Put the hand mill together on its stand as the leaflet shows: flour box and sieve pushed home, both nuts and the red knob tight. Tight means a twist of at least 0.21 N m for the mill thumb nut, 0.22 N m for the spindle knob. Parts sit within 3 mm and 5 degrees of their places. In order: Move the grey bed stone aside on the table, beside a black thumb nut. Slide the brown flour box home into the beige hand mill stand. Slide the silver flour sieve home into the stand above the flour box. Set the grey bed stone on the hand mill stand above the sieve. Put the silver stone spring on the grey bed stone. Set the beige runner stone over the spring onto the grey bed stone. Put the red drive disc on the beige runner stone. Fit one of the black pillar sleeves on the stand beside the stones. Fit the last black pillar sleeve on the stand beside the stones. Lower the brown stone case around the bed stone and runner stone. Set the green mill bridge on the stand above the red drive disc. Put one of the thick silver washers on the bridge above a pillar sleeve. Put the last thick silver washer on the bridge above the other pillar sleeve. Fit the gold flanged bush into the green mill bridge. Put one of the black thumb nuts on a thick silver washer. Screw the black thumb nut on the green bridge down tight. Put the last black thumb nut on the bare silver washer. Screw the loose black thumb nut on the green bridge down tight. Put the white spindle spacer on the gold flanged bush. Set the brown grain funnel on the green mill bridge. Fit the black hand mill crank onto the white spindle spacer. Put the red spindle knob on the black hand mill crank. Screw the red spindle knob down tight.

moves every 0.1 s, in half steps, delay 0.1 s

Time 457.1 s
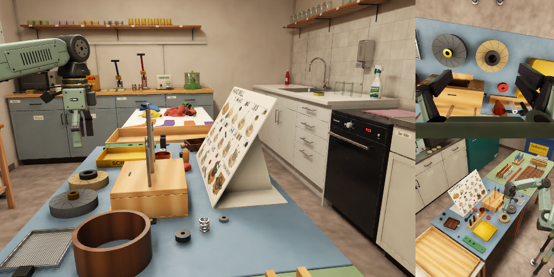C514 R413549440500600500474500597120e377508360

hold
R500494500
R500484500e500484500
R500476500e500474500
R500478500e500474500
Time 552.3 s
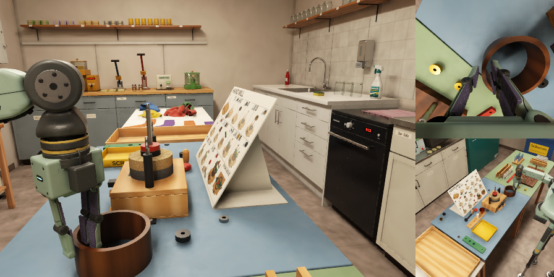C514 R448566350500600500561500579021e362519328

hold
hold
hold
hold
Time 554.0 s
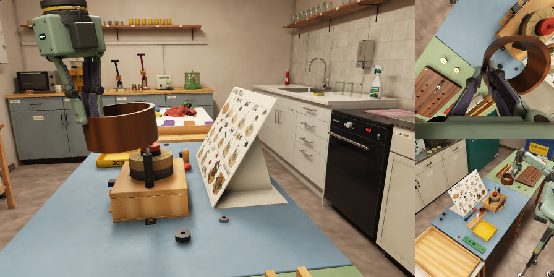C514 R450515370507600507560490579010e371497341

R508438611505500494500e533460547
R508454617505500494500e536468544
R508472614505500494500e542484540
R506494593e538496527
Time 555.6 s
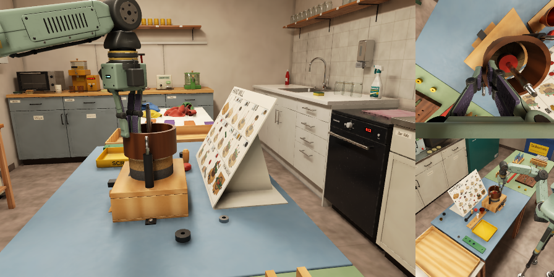C514 R454534411500600500561500579010e391498352

hold
hold
R499506501
R499514501
R500528500
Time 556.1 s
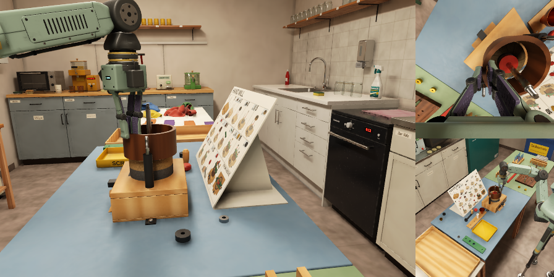C514 R454535411500600500561500579010e391498352

R500542500
R500550500
R500550500
R500534500
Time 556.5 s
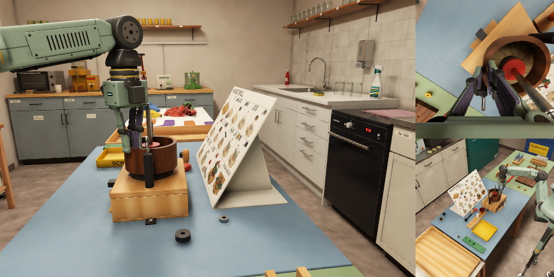C514 R454544411500600500561500579010e391502350

R500518500
R499506499
hold
hold
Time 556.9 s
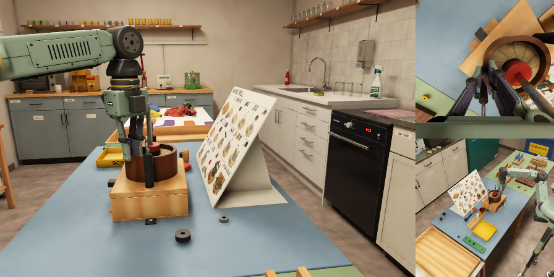C514 R454548411500600500561500579010e392504348

hold
R500500500500500500511
hold
hold
hold
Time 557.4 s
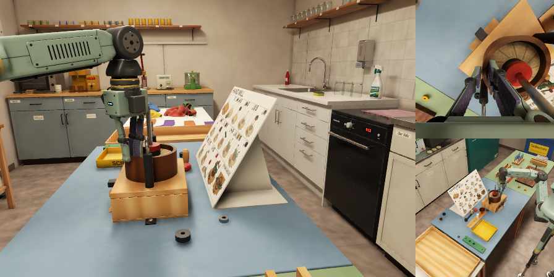C514 R454548411500600500561500579017e391504348

hold
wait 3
R496480504
R486464515
R465466538500508500500e502488510
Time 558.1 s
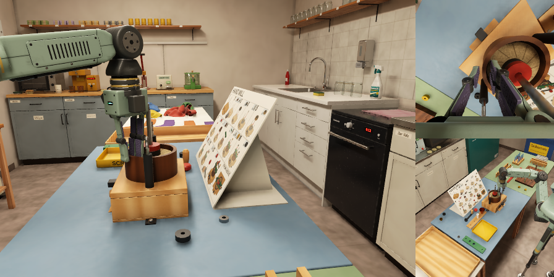C514 R454547411500600501561500579022e391504348

R444480563500520500500e509494511
R429490585500534500500e516492518
R424496599500544500500e531494529
R426502609501554501500e545502539
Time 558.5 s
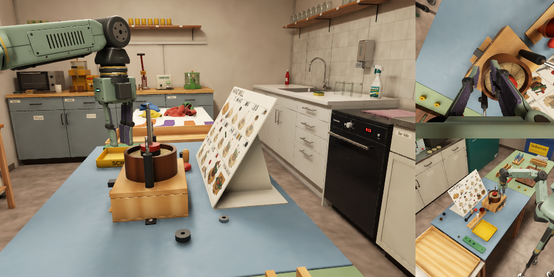C514 R443542423500600500572500570022e393501351

R435506608501558501500e556504552
R439510613501564501500e563506567
R449512611501564501540e564506576
R454512611501566501540e564510584
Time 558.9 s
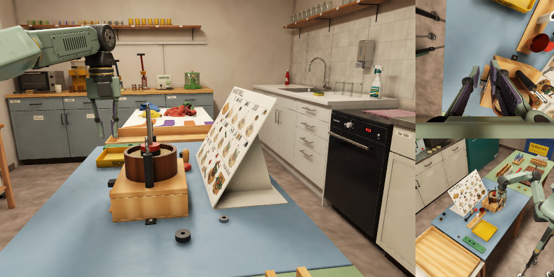C514 R428543447501600500594499534022e404501362

R459514609501566501540e561512593
R464516606501566501540e553512596
R467518612501566501535e545506602
R473518611500566500500e539508608
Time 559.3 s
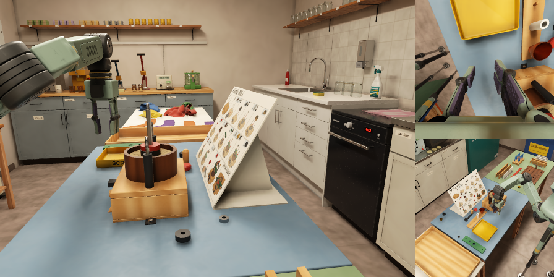C514 R419546470500600500599500486044e417503382

R477520610501566499500e535518609
R481522611503566500500e525518608
R487524614503566500500e511506609
R493528619501566499500e507516616
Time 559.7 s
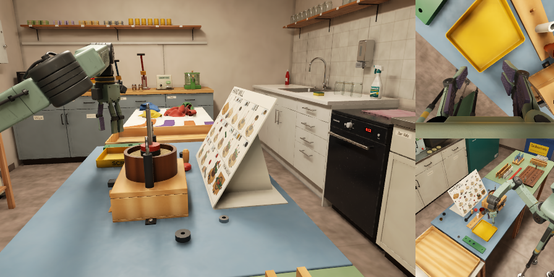C514 R414550494499600500581500441070e424505406

R496532622501564499500e500520617
R502538624503562500500
R509542623503558500500
R514550617501552499500
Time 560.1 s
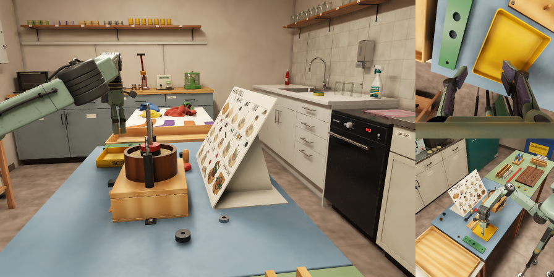C514 R413557520499600500545500411070e423508432

R519556603501544499500
R517556573501530499500
R514550543503514497500
R509530517504504498500
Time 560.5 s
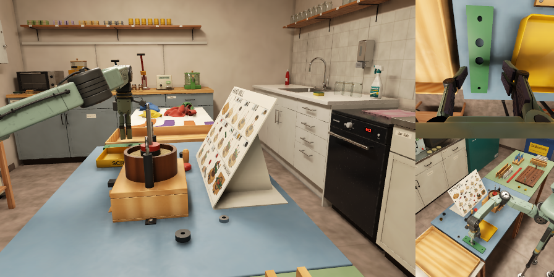C514 R415568542499600499515499401070e418514453

hold
hold
R503500500
R503504500
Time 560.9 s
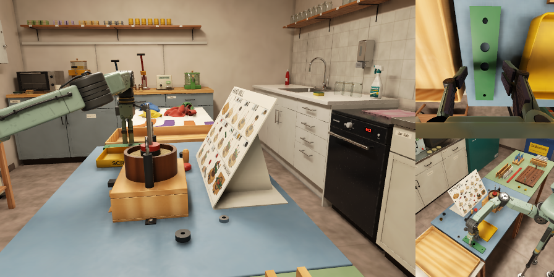C514 R416572544500600501513501401070e418516454

R503520500
R501534499
R501534499
R500522500
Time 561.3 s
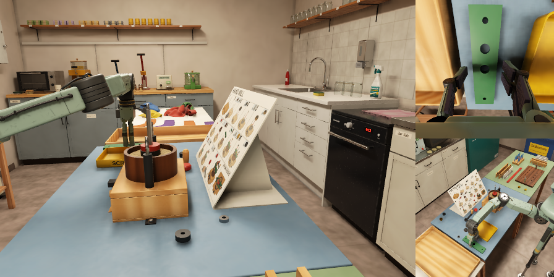C514 R416576544500600501513501401070e419518454

R500510500
hold
hold
R499500501500500500460
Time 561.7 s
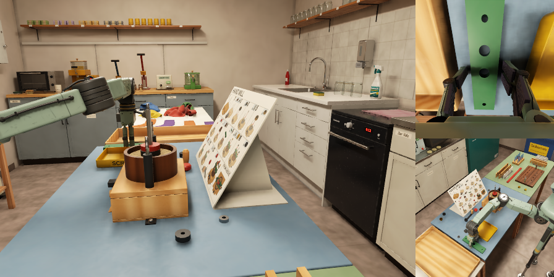C514 R417579544500600501513501401070e419519453

R499500501500500500460
R500500500500500500460
R501500499500500500460
R500500500500500500460
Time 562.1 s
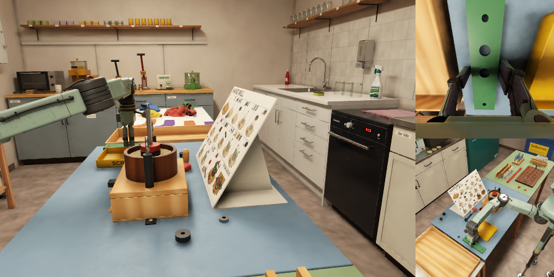C514 R416579544500600501513501401056e419519454

R500500500500500500460
R500500500500500500490
R500500500500500500490
R500500500500500500490
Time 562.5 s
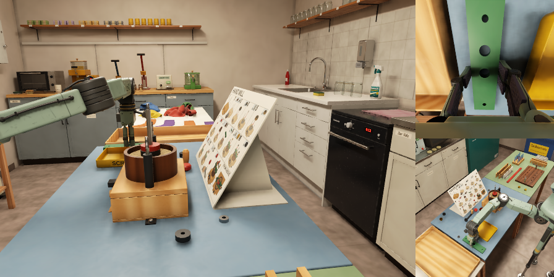C514 R416579544500600501513501401051e419519454

hold
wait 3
R504466490
R509430476500496500500
R521408448500486500500
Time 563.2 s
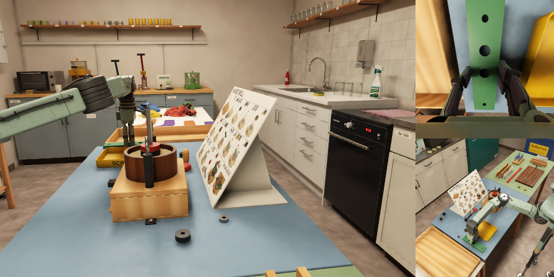C514 R417574543500600501513501401051e419518453

R528410425500474500500
R536416411500468500500
R539420402499464501500
R540426398497460500500
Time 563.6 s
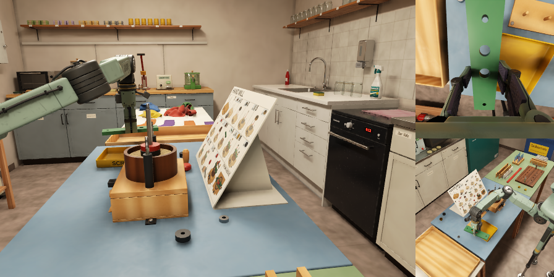C514 R424555527500600502532502405051e421508439

R540430395497456500500e508484415
R541432394499454501500
R543434392499452501500
R541436391499450499500
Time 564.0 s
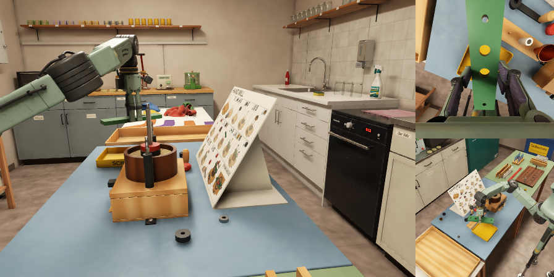C514 R432540504500600502561502421051e423504419

R543440389499450499500
R543442389499452501500
R545444387499450501500
R545446387497450500500
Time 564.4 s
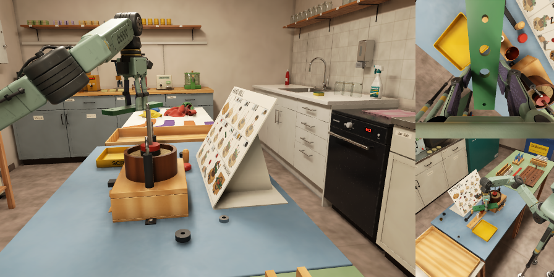C514 R441527481499600502585501448051e422503402

R544450388497452500500e471476435
R545452384499454499500e453456427
R545454384500456500500e447452431
R545458381500458500500e448458441
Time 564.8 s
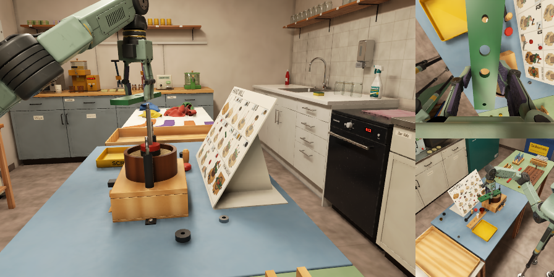C514 R451517456500600501598501481051e416499386

R545466384499462499500e452466452
R544478385499468499500e457476458
R539492397497474500500e469488463
R530514424497482500500e482504467
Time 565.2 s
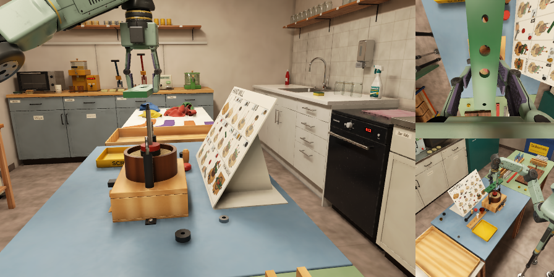C514 R461510429499600501600501509051e404491373

R518530454500492500500e493514472
R509524481500498500500
hold
hold
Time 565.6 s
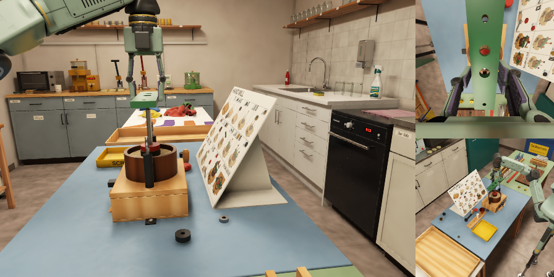C514 R464515422499600501599501513051e403494369

hold
R500506503
R499512504497500500500
R497518503
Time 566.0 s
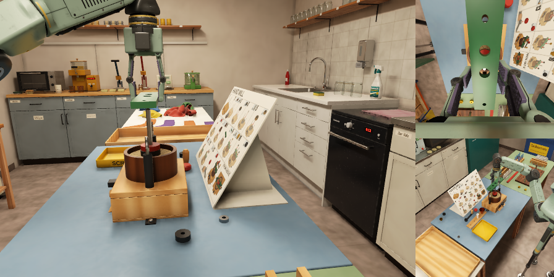C514 R464515423499600500599501513051e403494369

R499520501500498500500
R500522500
R500526500
R500538500
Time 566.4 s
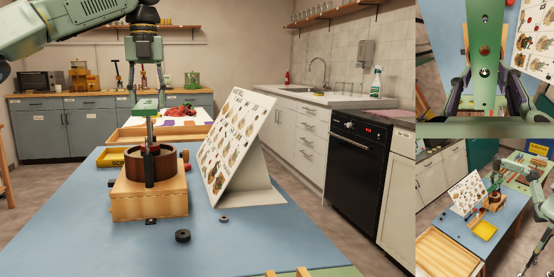C514 R464520423499600500599501514051e404495367

R500548500
R501546499
R500538500
R500528500
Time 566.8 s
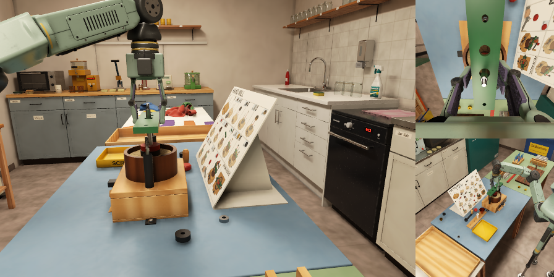C514 R464530423499600499599501514051e404500364

R500524500
R499536499
R499546499
R500540500
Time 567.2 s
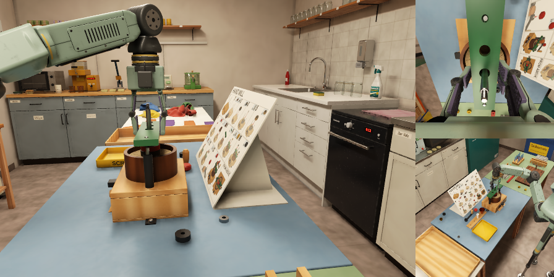C514 R464538423499600500599501514051e405504361

R500522500
R500508500
R500502500
hold
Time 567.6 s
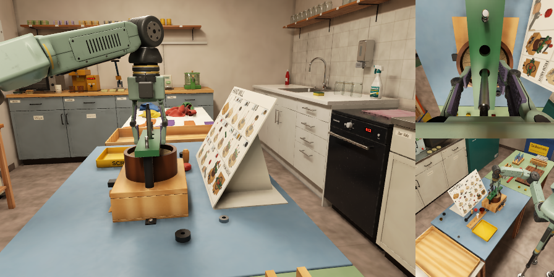C514 R464541423499600500599501514051e405505360

hold
hold
R500500500500500500512
hold
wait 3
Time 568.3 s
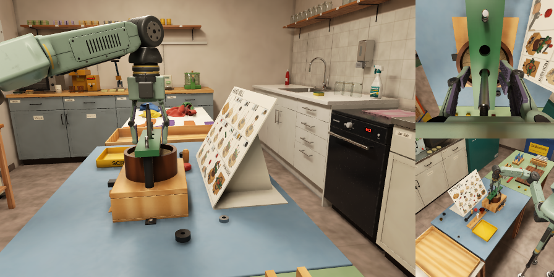C514 R464541423499600500599501514063e405505360

hold
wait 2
R501472496
R507444484500498500476
R520434458500492500500
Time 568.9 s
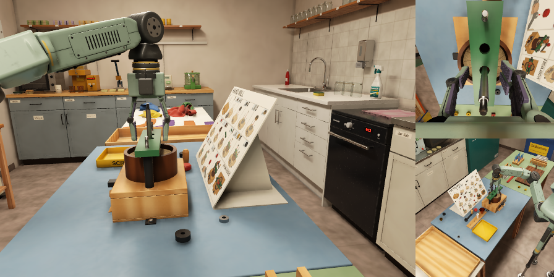C514 R464538422499600500599501514063e404505360

R537440434500488500500
R557460433500484500500
R570484445500482500500
R576522448500480500500
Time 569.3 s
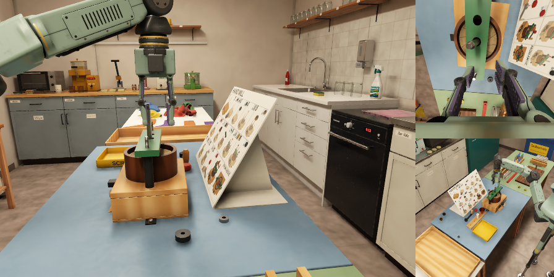C514 R473526410499600501597501523040e404502363

R577556446499476499500
R579582448499474499500
R579598456500472497500
R577606470500472497500
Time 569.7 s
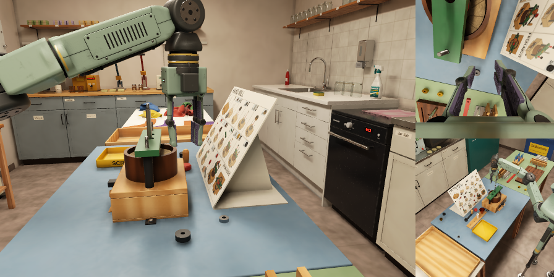C514 R489539399498600501592501540039e411508367

R576612477500472497500
R569612485499476499500
R556608489497480497500
R538594494498486496500
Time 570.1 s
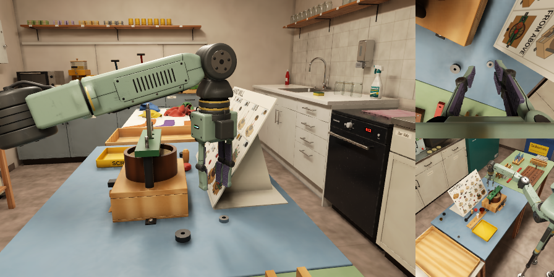C514 R504562394498600501583501556039e419520372

R521566498500492497500
R508536500
R501514501
R500502500
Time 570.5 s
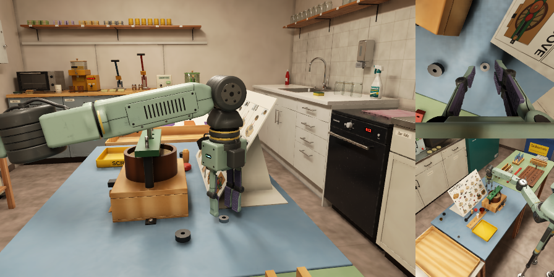C514 R508574393499600500580500561039e422527374

hold
R501502501
R500514500
R500526500
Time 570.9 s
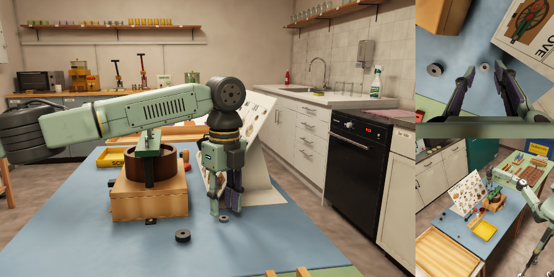C514 R508574393500600500580500561039e422528374

R500526497
R500518500
hold
hold
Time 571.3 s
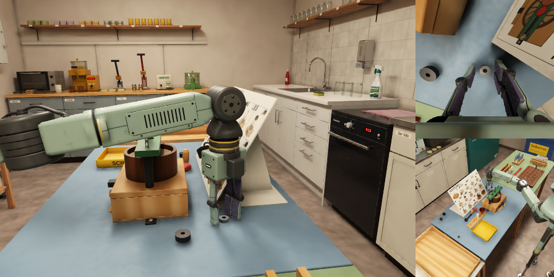C514 R508579393500600500580500561039e421530372

R500500500500500500476
hold
hold
hold
hold
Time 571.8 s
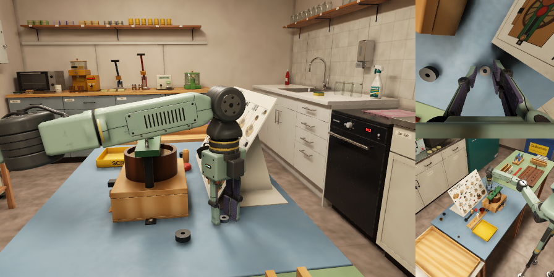C514 R508579393500600500580500560028e421530372

hold
hold
R500500500500500500494
hold
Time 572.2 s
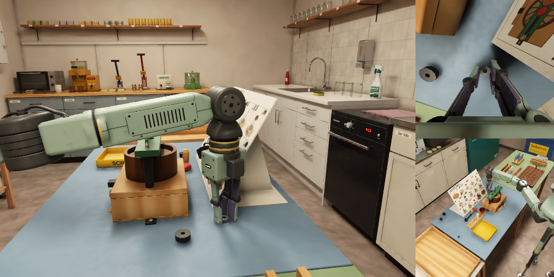C514 R508579393500600500580500560020e421530372

hold
hold
hold
R500466500500496500500
R496432502500490500500
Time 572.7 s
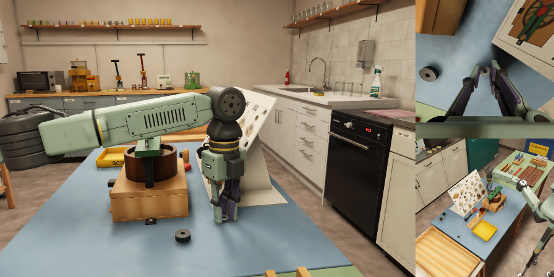C514 R508578393500600500579500561019e421530372

R486406503500474500500
R476398505500460500500
R465394506500450500500
R452400507500446500500
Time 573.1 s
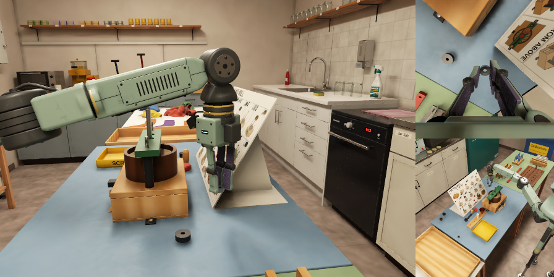C514 R505558394500600500564500577019e420521374

R441410511500444500500
R434420512500444503500
R423426513500442503500
R414434516501444501500
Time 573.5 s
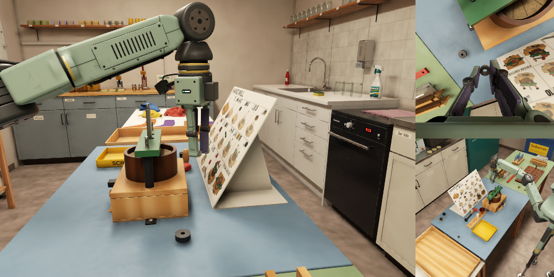C514 R492539396500600500526500596019e414511368

R409450516501452501500
R404462518500456503500
R421486514500470503500
R442504509500484503500
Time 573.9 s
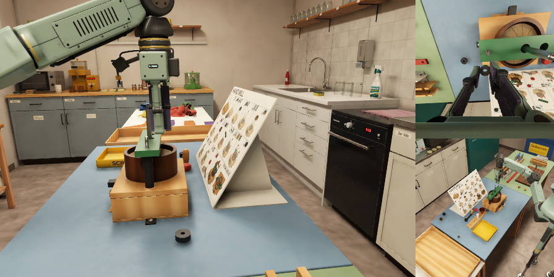C514 R472529400501600500492500600019e404507358

R469510504
hold
R499502501
R501500501500500500500
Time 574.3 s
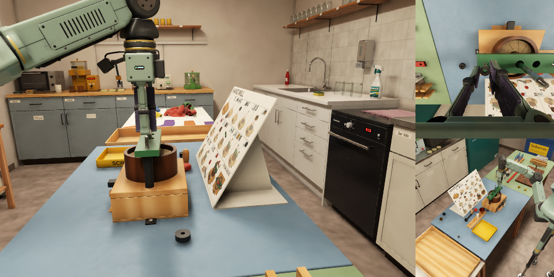C514 R466530401500600500487500599019e400508354

R500502500
R500508500
R500516500
R501528499e493500493
R500536500e483490489
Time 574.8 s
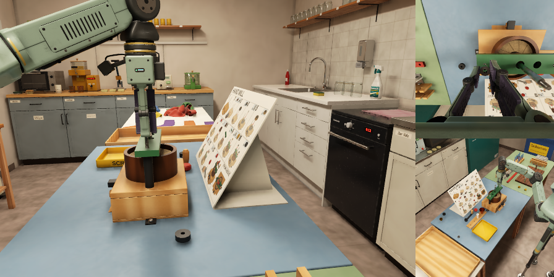C514 R466531401500600500487500599019e400509353

R500530500
R500520500
hold
R500504500
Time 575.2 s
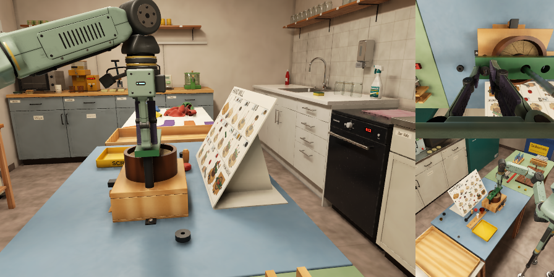C514 R466538401500600500487500599019e398508351

hold
hold
R500502500500500500514
hold
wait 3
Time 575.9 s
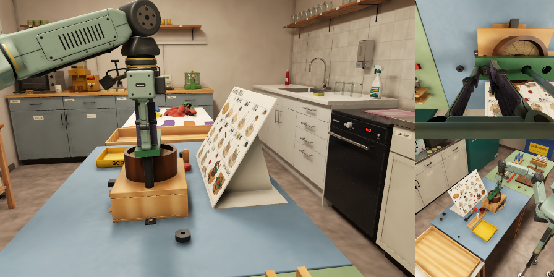C514 R466538401500600500487500599020e398508351

hold
hold
hold
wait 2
R493484502500500500506
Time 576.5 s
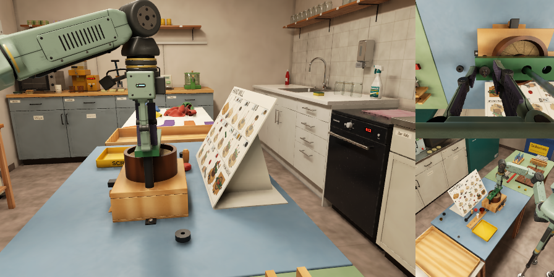C514 R466538401500600500487500599034e398508351

R482470505
R452474516500506497500
R425490528498512496500
R410506544498520496500
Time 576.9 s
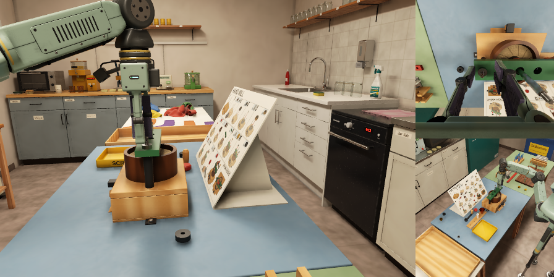C514 R461534402501600500489500599040e395506350

R410518558498524496500e464480486
R422528572498526496500e477476498
R436534580498526496500e496474513
R456536588501526496500e526490525
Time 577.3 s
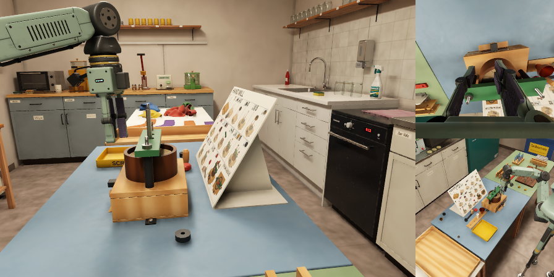C514 R443537414505600498505502600040e388502347

R472538594501526496500e551504536
R491542601500528494500e574518553
R503544609501528493500e583520569
R514544611501526493500e586526580
